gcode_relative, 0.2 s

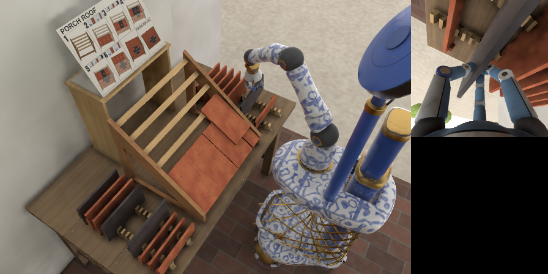R 511 -285 866, -1 -27 -96, 100 -2 -1, 4, tips 0 -16 146, 4 5 145, -6 5 144. Base. Camera -30 1040 2173, 34 -53 -78, -85 -53 -1

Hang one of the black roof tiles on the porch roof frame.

G91 G1 X-0.1 Y1.1 Z20.9 A-6.8 B-0.2 C0.0 S31.9
